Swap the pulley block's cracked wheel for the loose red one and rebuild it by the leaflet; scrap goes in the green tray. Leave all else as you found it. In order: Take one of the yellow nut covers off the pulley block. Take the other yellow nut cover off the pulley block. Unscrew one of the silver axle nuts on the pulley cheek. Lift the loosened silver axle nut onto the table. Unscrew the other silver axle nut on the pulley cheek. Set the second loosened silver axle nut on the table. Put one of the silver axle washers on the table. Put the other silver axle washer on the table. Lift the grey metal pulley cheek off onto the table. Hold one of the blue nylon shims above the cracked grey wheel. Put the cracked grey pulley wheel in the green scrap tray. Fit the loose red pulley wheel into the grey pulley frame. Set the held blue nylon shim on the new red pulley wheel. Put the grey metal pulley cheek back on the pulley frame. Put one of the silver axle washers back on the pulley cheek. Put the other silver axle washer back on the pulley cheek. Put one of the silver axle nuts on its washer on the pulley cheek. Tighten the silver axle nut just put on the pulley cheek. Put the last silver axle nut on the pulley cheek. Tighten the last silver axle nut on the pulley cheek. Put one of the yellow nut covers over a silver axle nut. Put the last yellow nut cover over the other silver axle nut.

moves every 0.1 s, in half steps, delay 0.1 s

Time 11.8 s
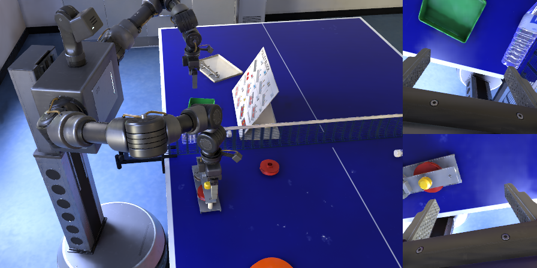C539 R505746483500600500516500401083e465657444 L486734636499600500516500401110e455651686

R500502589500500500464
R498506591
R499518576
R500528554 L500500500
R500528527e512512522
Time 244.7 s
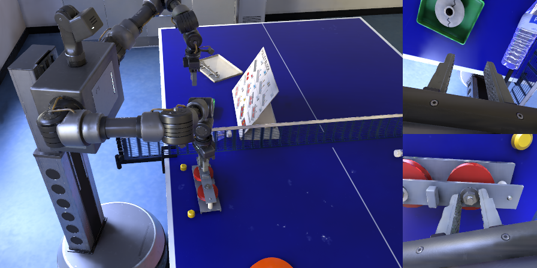C539 R498774533500600500457500590027e479680481 L487736636500600500514500401044e456651686

hold
R500500500500454500500
R500500500500408500500
R500498500500382500500e498470513
R500498500500380500500
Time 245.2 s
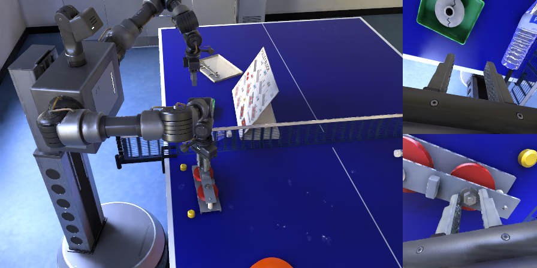C539 R498774533500600500419500558027e479677482 L487736635500600500514500401044e456651686

R500498500500378500500
R500500500500380500500e496470517
R499500499500380500500
R499500499500380500500
R499500501500382500500e495470518
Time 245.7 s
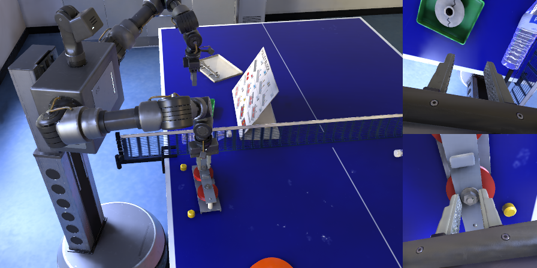C539 R498774533500600500409500458027e478670486 L487736636500600500514500401044e456651686

R500500500500380500500
R500498500500380500500e497486508
R500498500500380500500e500502497
R501500499500382500500
R501500499500380500500e500500497
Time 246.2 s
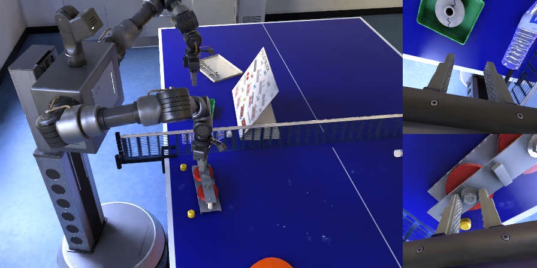C539 R498774533500600500491500400027e477666489 L487736635500600500514500401044e456651686

R500500500500380500500
R500500500500382500500e500502494
R500500500500382500500
R499500499501380501500e500500494
R499498499501380501500e500500494
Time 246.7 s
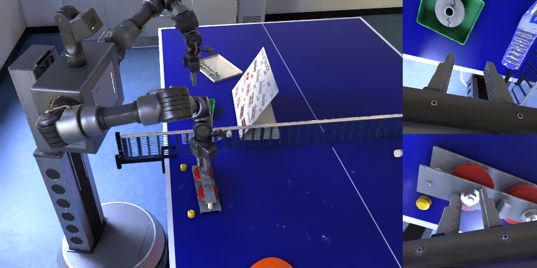C539 R498774533500600500581500442027e477666489 L487736636500600500514500401044e456651686

R500500500500380500500e500502497
R500500500500380500500e500502497
R500500500500380500500e500500500
R500500500500382500500e500500497
R500500500500384500500
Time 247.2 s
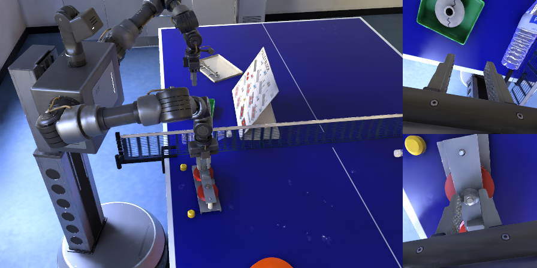C539 R498774533500600500591500541027e477666489 L487736636500600500514500401044e456651686

R500500500500402500500
R500498500500428500500
R499500501500462500500
R499500499
R499500499501498501500
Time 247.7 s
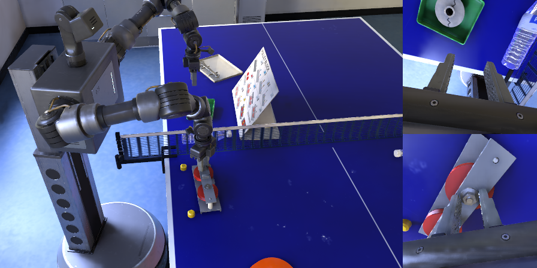C539 R498774533500600500557500582027e477664491 L487736636500600500514500401044e456651686

R500498500501500501482
R500500500500500500500
hold
R500500500
hold
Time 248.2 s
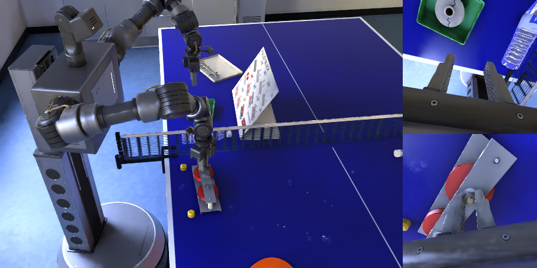C539 R498774533500600500557500582016e477664490 L487736636500600500514500401044e456651686

hold
R500500500500546500500
R500500500500592500500
R500500500500616500500
R500500500500618500500
R500500500500618500500
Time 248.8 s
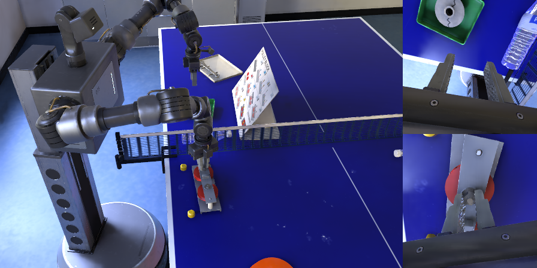C539 R498774533500600500594500535016e478669487 L487736635500600500514500401044e456651686

R500500500500618500500
R500500500500620500500
R500500500500618500500
R500500500500618500500e502522487
R500500500500618500500
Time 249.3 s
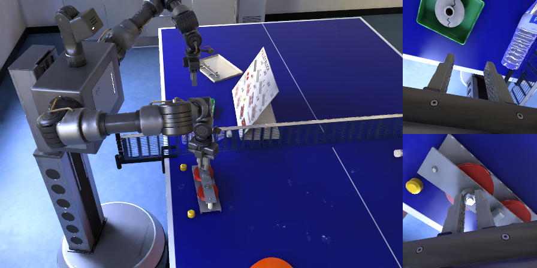C539 R498774533500600500584500446016e479675483 L487736635500600500514500401044e456651686

R500500500500618500500
R500500500499618499500
R500500500500618500500e500510500
R500500500500620500500
R500500500500616500500e500494500
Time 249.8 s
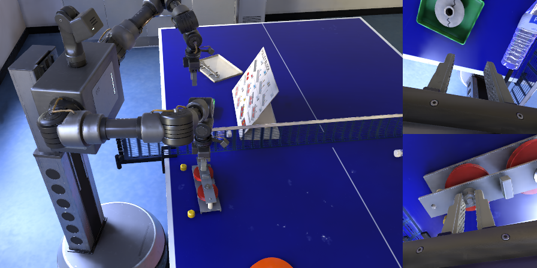C539 R498774533500600500486500401016e479681481 L487736635500600500514500401044e456651686

R500500500500618500500
R500500500500618500500e500492503
R500500500500620500500e500498500
R500500500500620500500e500492503
R500500500500618500500
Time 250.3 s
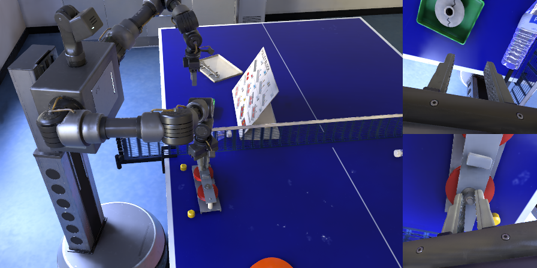C539 R498774533500600501408500462016e479680481 L487736636500600500514500401044e456650686

R500500500499618501500e500500506
R500500500499618501500e500500506
R500500500500610500500e500498500
R500500500500598500500e500496500
R500500500500570500500
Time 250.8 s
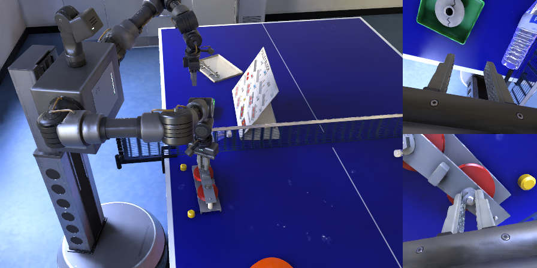C539 R498774533500600500417500556016e479680481 L487735636500600500514500401044e456650686

R500500500500542500500
R500500500500522500500
hold
hold
hold
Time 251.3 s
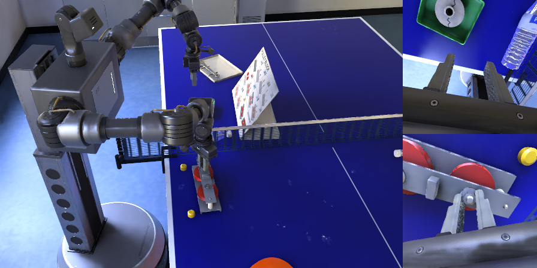C539 R498774533500600500435500576017e479681481 L487736636500600500514500401044e456651686

R499500499500502500511
hold
hold
hold
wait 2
R500494500
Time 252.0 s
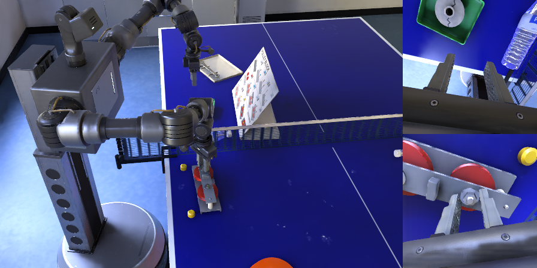C539 R498774533500600500436500577028e479681481 L487736635500600500514500401044e456651686

R500486500
R500474500
R497468503500494500512
R487470509500468500500
R475476517500436500500e496464514
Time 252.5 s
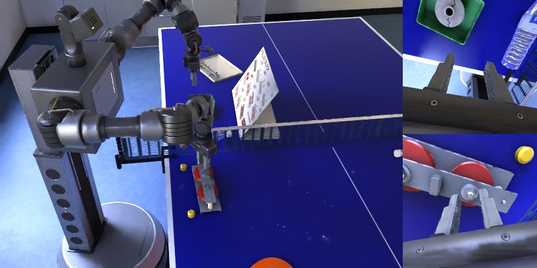C539 R498769534500600500433500574028e479677481 L487736635500600500514500401044e456651686

R466486525500410500500
R460494530500394500500
R457502530500386500500
R457506530500384500500e497478535
R459512529500384500500e497482538
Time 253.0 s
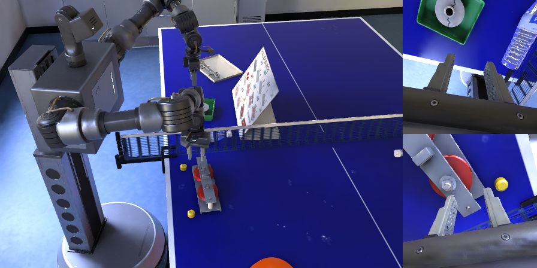C539 R489767540500600500400500499040e478670487 L487736636500600500514500401044e456651686

R459516529500384500500e496488541
R460524528500384500500e496494541
R466530525500386500500
R471538521500384500500
R477542516500386500500
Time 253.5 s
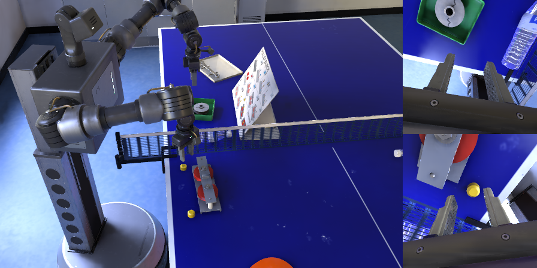C539 R480772547500600500440500420040e477668496 L487736636500600500514500401044e456651685

R484540509500398500500
R493534504500416500500e502526511
R499524501500448500500e504526499
R500516500
hold
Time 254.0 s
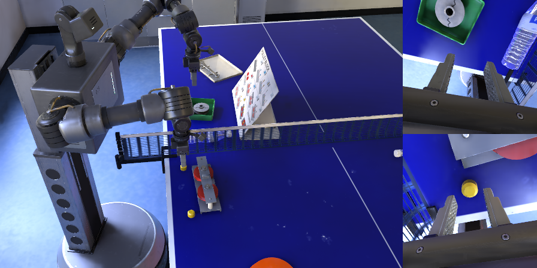C539 R476782549500600500516500401040e478674501 L487736636500600500514500401044e456651686

R500502500500500500500
hold
hold
hold
R500520500
R500540500e504542499
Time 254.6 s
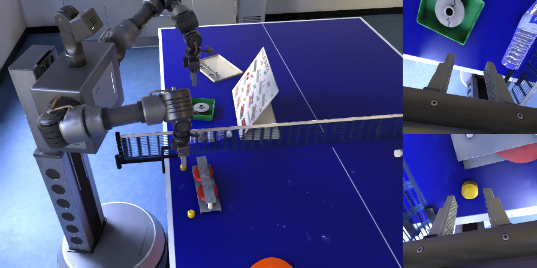C539 R476782549500600500516500401040e478675501 L487736636500600500514500401044e456651686

R499542499e504550496
R500528497e503540492
R500514500e502528493
Re502520493
hold
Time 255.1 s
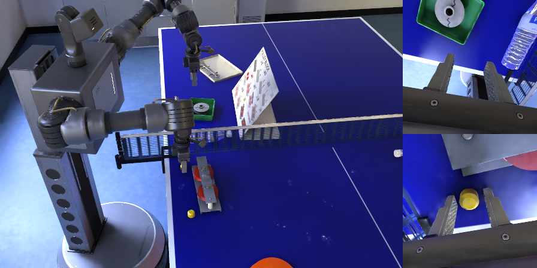C539 R477790549500600500516500401040e479685499 L487736635500600500514500401044e456651686

hold
hold
R500500500500500500478
hold
hold
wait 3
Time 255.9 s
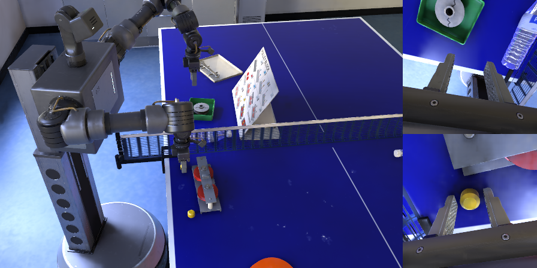C539 R476790549500600500516500401033e479685499 L487736636500600500514500401044e456651686

hold
hold
hold
R501500499500500500490
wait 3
R499490499
R499476499
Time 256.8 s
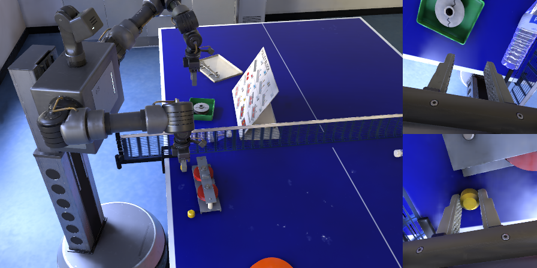C539 R477790549500600500516500401026e479685499 L487736636500600500514500401044e456651686

R503452497
R510430493
R528414480
R544414466
R565432452
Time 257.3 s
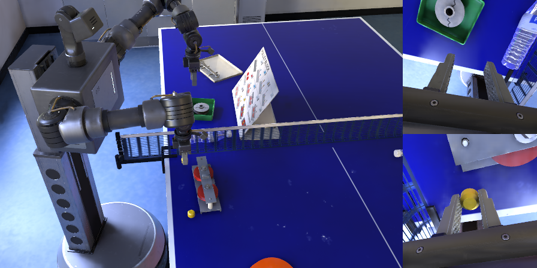C539 R479777547500600500516500401026e478675495 L487736636500600500514500401044e456651686

R578456443
R577486445
R565510452
R538522471
R515524489
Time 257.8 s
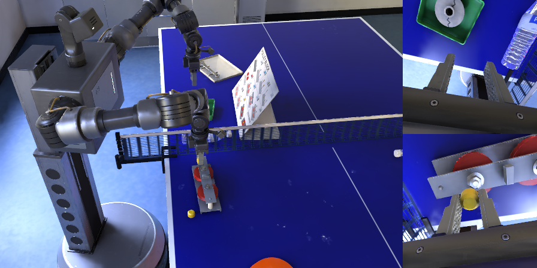C539 R497768534499600500516500401026e478669484 L487736635500600500514500401044e456651686

R501518499
R499510501e500498503
Re500496503
hold
hold
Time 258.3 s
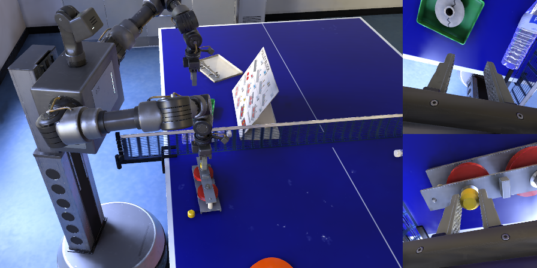C539 R498771533500600500516500401026e478670484 L487736636500600500514500401044e456651686

hold
hold
R499502499
R500506497
R499512499
R500514500
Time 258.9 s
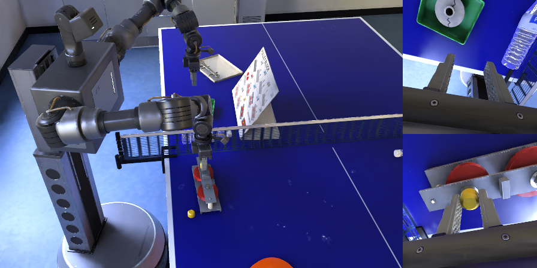C539 R498773533500600500516500401026e478671484 L487736636500600500514500401044e456651686

R500516500
R500516500
R500520500
R500522500
hold
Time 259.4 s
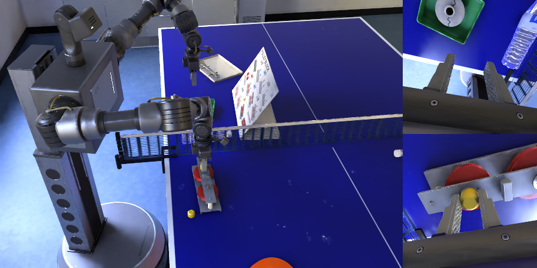C539 R498774533500600500516500401026e478672485 L486735636500600500514500401044e456651686

hold
R499512499
R499504499
R499498499
R499494499
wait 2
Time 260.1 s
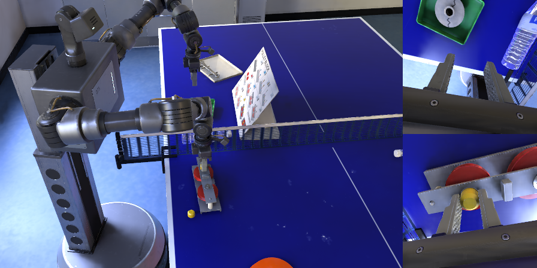C539 R498774533500600500516500401026e478672484 L487736636500600500514500401044e456651686

R499496499
R499500499500500500514
hold
hold
R500500500
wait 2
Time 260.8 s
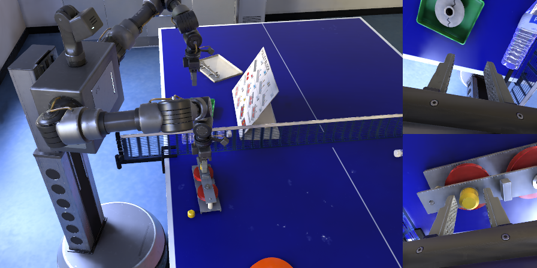C539 R498774533500600500516500401040e478672484 L487736636500600500514500401044e456651686

hold
R500492500
R500484500
R500470500
R497460494
R492456467
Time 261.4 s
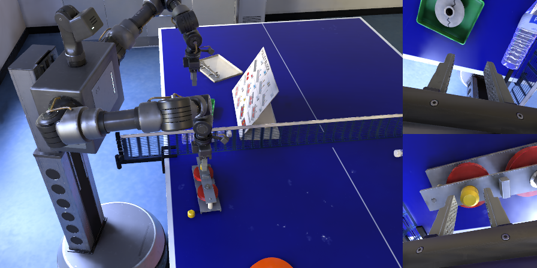C539 R498771533500600500516500401040e478670484 L487736635500600500514500401044e456651686

R485460438
R481474413e482466417
R477490402
R476504401
R476514401
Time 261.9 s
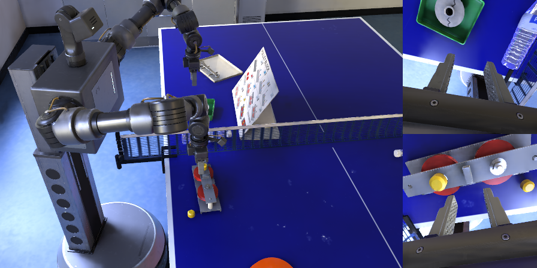C539 R494763515500600500516500401040e473662463 L487736635500600500514500401044e456651686

R477522402
R477532405
R479546411
R483558424e480534442
R489564448e489546461
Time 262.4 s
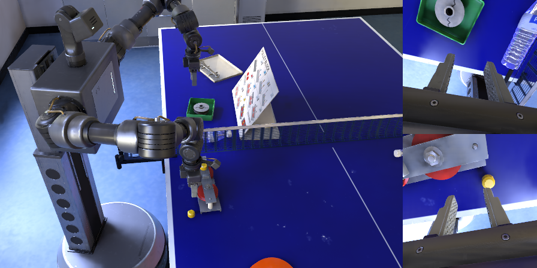C539 R488771491500600500516500401040e467668444 L487735635500600500514500401044e456651686

R493560471e495560470
R498542489500502500500
R499522496
R500508500
R499502501
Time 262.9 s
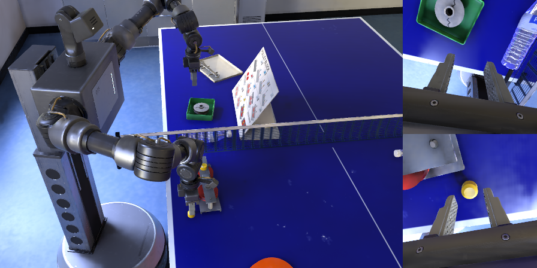C539 R487782486500600500515500401040e466677440 L487736635500600500514500401044e456651686

hold
hold
hold
R500520500
R500538500
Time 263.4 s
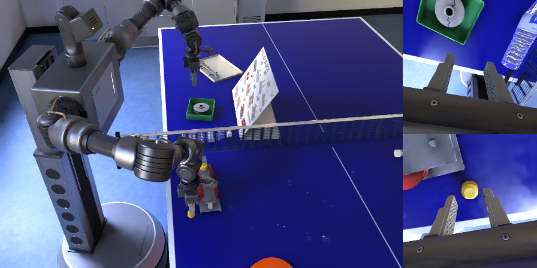C539 R487783486500600500515500401040e466678440 L487736635500600500514500401044e456651686

R500542500
R501528499
R500514500
hold
hold
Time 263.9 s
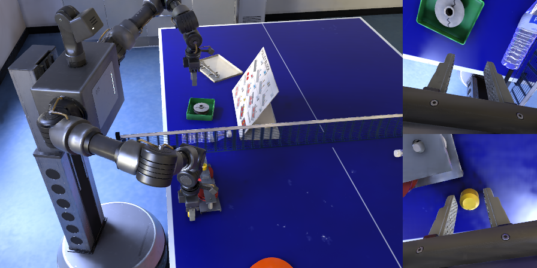C539 R487790486500600500515500401040e467683441 L487736635500600500514500401044e456651686

R500500500500500500478
hold
hold
hold
hold
hold
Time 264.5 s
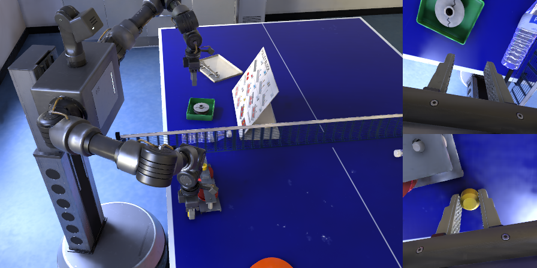C539 R487790486500600500515500401026e467683441 L487736635500600500514500401044e456651686

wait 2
R500490500
R500476500
R501450501
R504426507
R516406521
R526402538e505426533
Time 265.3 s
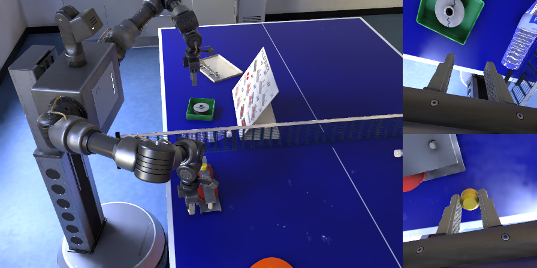C539 R487778487500600501515500401026e466674441 L487736635500600500514500401044e456651686

R541416560
R553444576
R558484582
R554516575
R533536546
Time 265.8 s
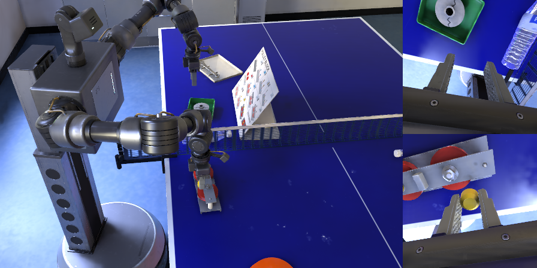C539 R499764504499600500515500401026e473667459 L487736636500600500514500401044e456651685

R513540518
R500528500
R497516497
R499506499
hold
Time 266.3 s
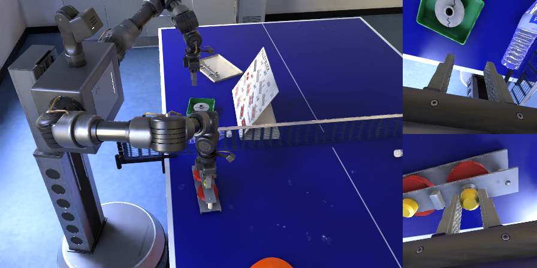C539 R502771507500600500515500401026e474672461 L487735635500600500514500401044e456651685

hold
hold
hold
R501500499
R501502499
R501508499
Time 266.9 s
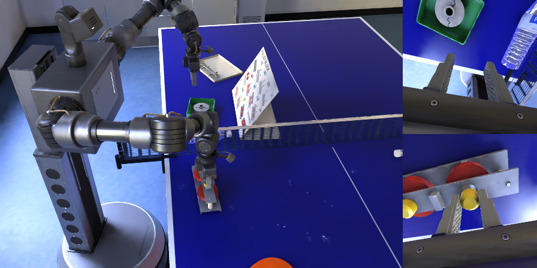C539 R502771507500600500515500401026e475672461 L487736636500600500514500401044e456651686

R500512500
R500514500
R500516500
R500516500
R500520500
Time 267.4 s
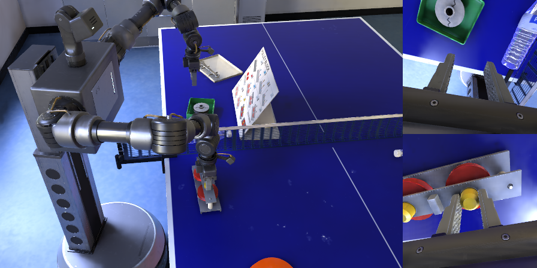C539 R502774507500600500515500401026e475674462 L487735636500600500514500401044e456651686

hold
R500520497
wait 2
R500512497
R500504497
R499498499
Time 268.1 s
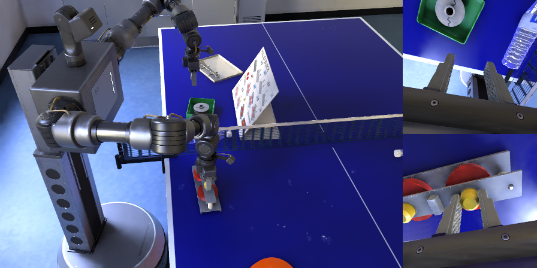C539 R502774508500600500515500401026e475674462 L487736636500600500514500401044e456651686

R499494499
hold
hold
R499496499
R499500499500500500514
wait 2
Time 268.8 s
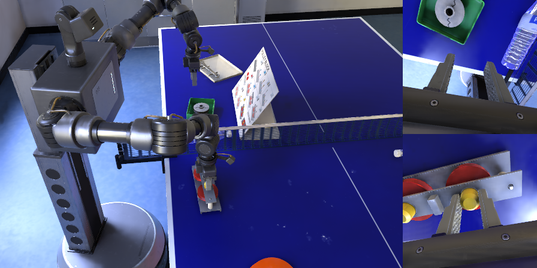C539 R502774508500600500515500401026e475674462 L487735636500600500514500401044e456651686

hold
hold
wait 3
R500492500
R500482500
R500468500
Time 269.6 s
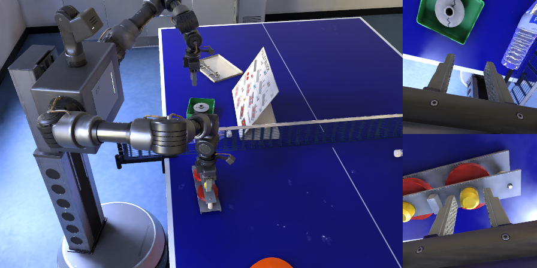C539 R502772507500600500515500401040e475673461 L487736635500600500514500401044e456651686

R499456499500500500540
R492436491e486446491
R483422481e477436475
R469422463
R456432448
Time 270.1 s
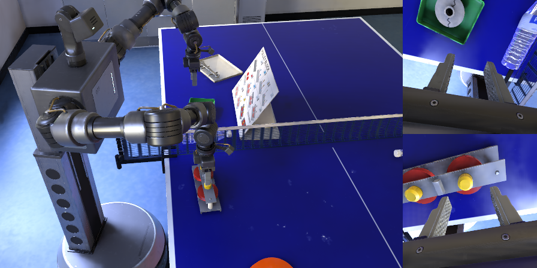C539 R499756504500600500515500401073e470660456 L487736636500600500514500401044e456651686

R448450439
R447464438
R455480447
R467490460
R480496478
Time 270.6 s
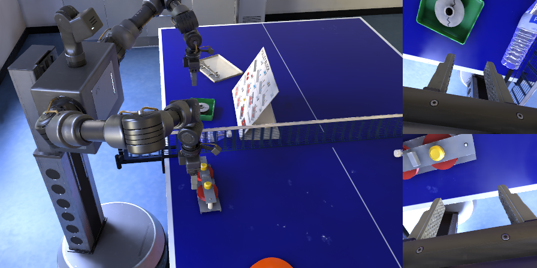C539 R487748490501600500515500401080e460654440 L487735635500600500514500401044e456651686

hold
hold
hold
hold
hold
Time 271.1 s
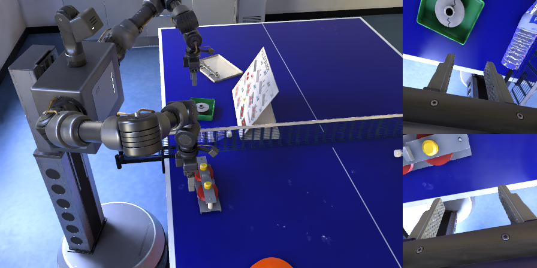C539 R486748489500600500515500401080e460654439 L487736636500600500514500401044e456651686

hold
hold
hold
hold
hold
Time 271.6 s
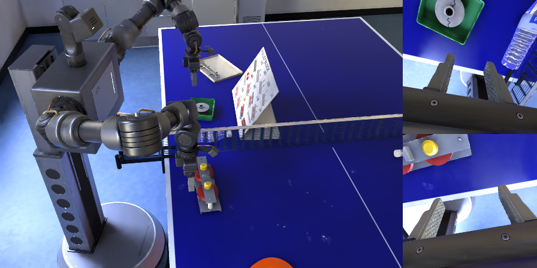C539 R486748489500600500515500401080e460654439 L487736636500600500514500401044e456651686

hold
hold
hold
hold
hold
